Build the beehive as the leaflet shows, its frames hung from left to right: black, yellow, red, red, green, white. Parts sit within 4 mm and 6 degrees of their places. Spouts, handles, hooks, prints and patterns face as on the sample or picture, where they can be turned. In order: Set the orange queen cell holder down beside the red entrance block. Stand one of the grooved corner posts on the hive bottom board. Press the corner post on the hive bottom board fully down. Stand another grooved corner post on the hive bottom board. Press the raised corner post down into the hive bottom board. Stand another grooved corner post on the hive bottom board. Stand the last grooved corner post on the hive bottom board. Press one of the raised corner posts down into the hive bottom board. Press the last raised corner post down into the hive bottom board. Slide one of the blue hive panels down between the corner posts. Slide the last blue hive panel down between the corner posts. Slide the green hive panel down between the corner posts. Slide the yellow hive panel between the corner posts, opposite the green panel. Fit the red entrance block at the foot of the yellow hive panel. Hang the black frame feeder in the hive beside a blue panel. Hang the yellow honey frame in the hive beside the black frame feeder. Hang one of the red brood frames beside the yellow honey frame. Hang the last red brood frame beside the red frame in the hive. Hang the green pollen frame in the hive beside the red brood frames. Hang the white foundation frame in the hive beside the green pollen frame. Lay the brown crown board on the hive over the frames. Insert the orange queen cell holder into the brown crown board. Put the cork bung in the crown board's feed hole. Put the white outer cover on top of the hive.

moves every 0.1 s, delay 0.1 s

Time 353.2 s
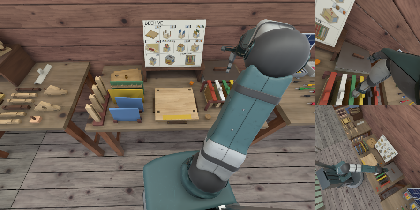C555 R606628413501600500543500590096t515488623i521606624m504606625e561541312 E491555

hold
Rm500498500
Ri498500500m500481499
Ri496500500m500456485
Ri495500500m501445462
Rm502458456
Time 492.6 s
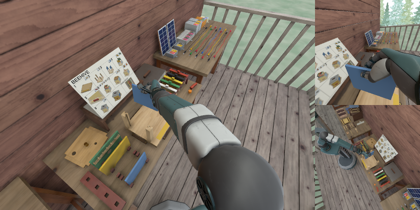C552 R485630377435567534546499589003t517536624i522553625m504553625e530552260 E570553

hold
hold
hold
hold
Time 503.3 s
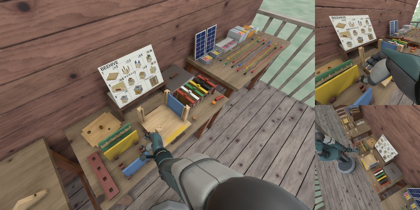C552 R487661318435573523532499595030t515525624i521569625m504569626e528544248 E570553

B560503582
R499500499 B562504585
B564504587
R500500500500500500500 B564505588
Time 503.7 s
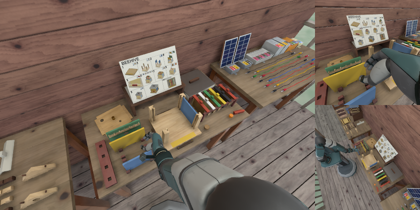C552 R487661318435572522532499595030t515525624i521569625m504569626e528544248 E570553

B563505587
B563505586
B562505583
B560505581
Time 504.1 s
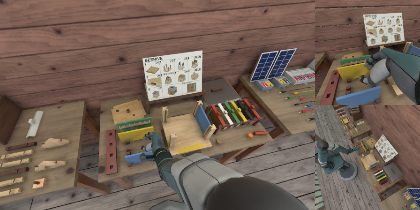C552 R487661318435573522532499595030t515525624i521569625m504569626e528544248 E570553

B558504578
B555504573
B552504571
B548504565
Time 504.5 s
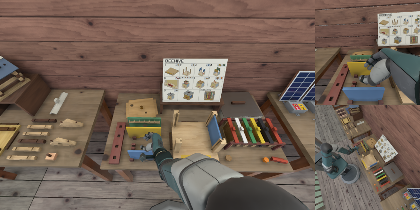C552 R487661318435573522532499595030t515525624i521569625m504569626e528544248 E570553

B544503558
R500500500 B539503551
B534502545
B529502536
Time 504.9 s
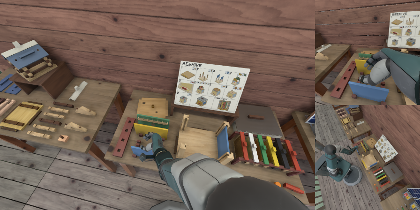C552 R487661318435572522532499595030t515525624i521569625m504569626e528544248 E570553

R500500500 B524501528
B518501521
B512501514
R500500500 B506501508
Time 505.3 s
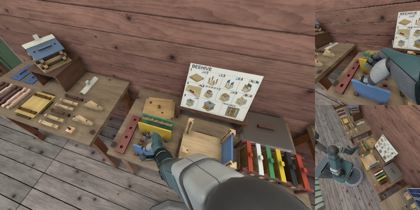C552 R487661318435572522532499595030t515525624i521569625m504569626e528544248 E570553

hold
hold
hold
hold
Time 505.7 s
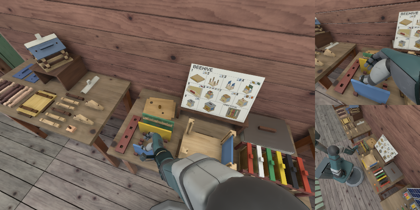C552 R488661318435573523532499595030t515525624i521569625m504569626e528544248 E570553

hold
hold
hold
hold
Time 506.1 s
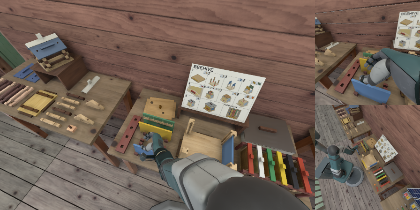C552 R488661318435573523532499595030t515525624i521569625m504569626e528544248 E570553

R500510500i500501500m500499499 B500500500
R501522500t500504499i500498500m500498499
R501534500t500499500i500501500m501500500
R501540500500500500500t500503500i500498500m500499500
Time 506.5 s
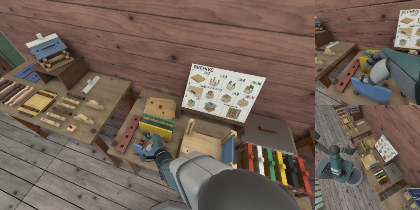C552 R488665319435573523532499595029t515525624i521569625m504569625e527546252 E570553

R501537500t500507499i500496499m500498500
R501530500t501511498i499493499m500496499
R501523500t500497501i500501501m500501501
R501518500
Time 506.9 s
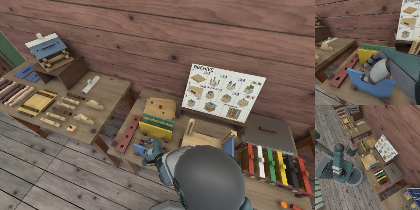C552 R488680318435573523532499595019t516532623i521565624m504566625e522558263 E570553

R500511500m500503501
Rm500501500
hold
R501499500
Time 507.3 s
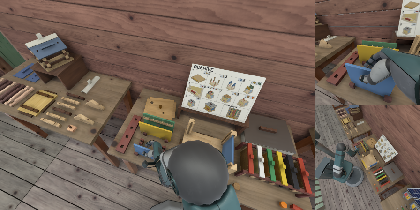C552 R488685318435573523532499595028t515525625i521568626m504569626e520562266 E570553

hold
hold
Rt500506500i500494500m500495500
R501499500
Rt500506500i500493500m500494500
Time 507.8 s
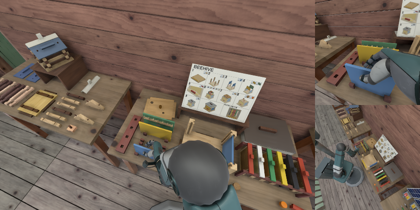C552 R488685319435573523532499595023t515528625i521566626m504566626e521562266 E570553

Rt500505500i500493500m500494500
Rt500505500i500493500m500494500
Rt500505500i500493500m500494500
R500500500500500500500t500505500i500493500m500494500
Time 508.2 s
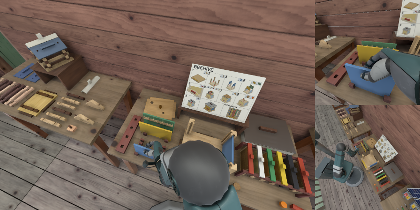C552 R488685319435573523532499595009t515534625i521557626m504559626e521562266 E570553

Rt500501499i500498499m500494499
Rt500503499i500497498m500499499
Rt501515495i499489496m500496498
Rt503528489i498482493m500493496
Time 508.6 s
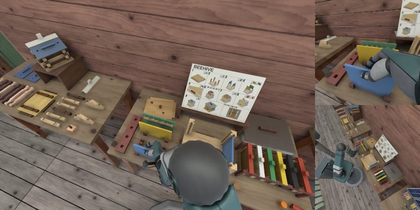C552 R488685319435573523532499595006t515534625i522555626m504555625e521562266 E570553

Rt504535483i497476489m501489495
hold
Ri498476488
Rm500490494
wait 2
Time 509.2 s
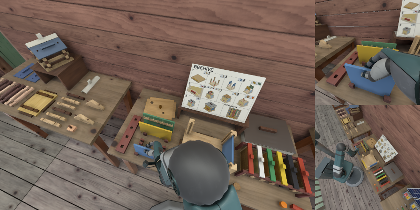C552 R488685319435573523533499595003t515537624i521554626m505555625e521562266 E570553

R500500499t505533484
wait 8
R500490500
R500481500
R500473499
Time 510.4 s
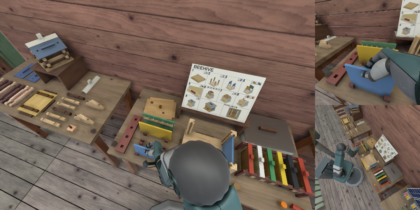C552 R488684318435573523532499595003t515537624i521554626m505555625e521561265 E570553

R500469499
R500461503
R500454509
R501455522500502500500
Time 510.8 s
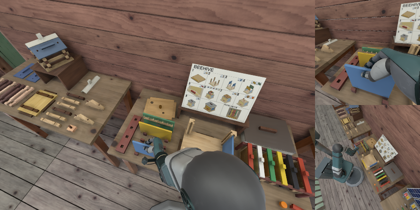C552 R488671319435573523533499595003t515537624i521554626m505555625e525550256 E570553

R502461535500503500500
R502469545500504500500
R502473549500504500500
R503475550500504500500
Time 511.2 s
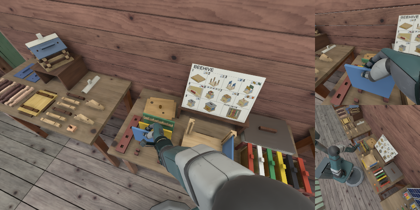C552 R489654332436573525536499593003t515537624i521554626m505555625e530543248 E570553

R504475550500504500500
R505475550500503500500
R505474550501503500500
R505475549501503500500
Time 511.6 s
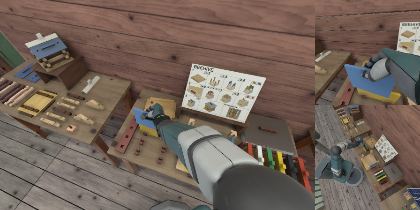C552 R489644353438573528541500591003t515537624i521554626m505555625e532545252 E570553

R504477546500503500500
R503482536
R503487525501501500500
R503493512501501500500
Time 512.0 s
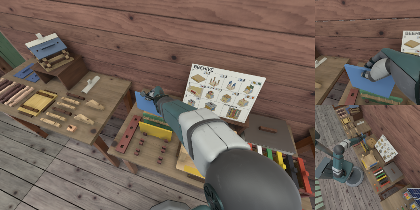C552 R490635372439573530544500590003t515537624i521554626m505555625e532550258 E570553

R502497504
hold
hold
hold
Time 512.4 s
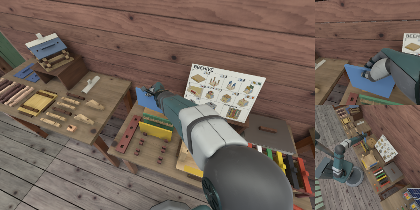C552 R491633375439573531545499589003t515537624i521554626m505555625e532551259 E570553

B497500497
B492500493
B486500487
B481500483
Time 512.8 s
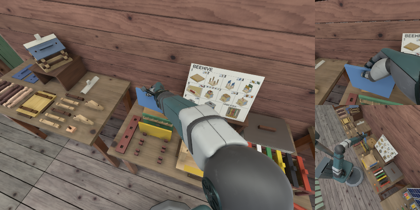C552 R491633375439573531545499589003t515537624i521554626m505555625e532551260 E570553

B475500478
R501499500 B469501473
B464501468
B459501464
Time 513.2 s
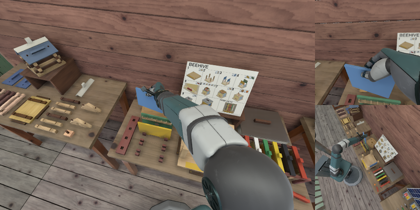C552 R491633375439573531545499589003t515537624i521554626m505555625e533551260 E570553

R500500499 B454501460
B449502454
B445502449
R501499500 B442503446
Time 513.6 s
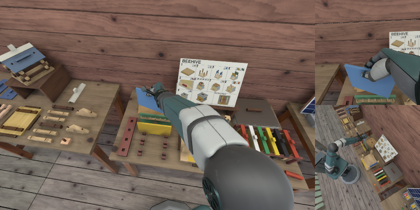C552 R491633375439573531545499589003t515537624i521554626m505555625e534551260 E570553

B438503443
B434504440
B431504438
B429504435
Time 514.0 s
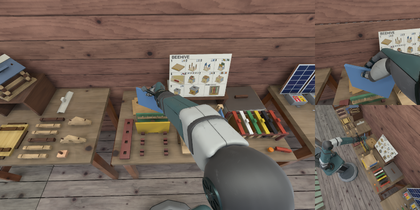C552 R491633375439573531545499589003t515537624i521554626m505555625e534551261 E570553

B427505435
B425505432
B424505431
R500500500 B423505431
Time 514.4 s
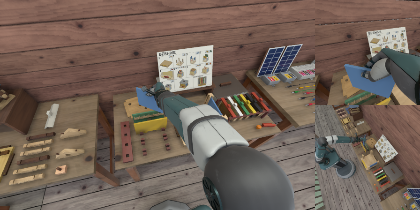C552 R491633375439573531545499589003t515537624i521554626m505555625e534551261 E570553

B422505430
B423505431
B424506430
B424506431
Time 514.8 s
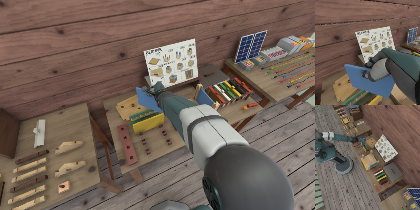C552 R491633375439573531545499589003t515537624i521554626m505555625e534551261 E570553

B426505434
B428505437
B430505437
B432505440
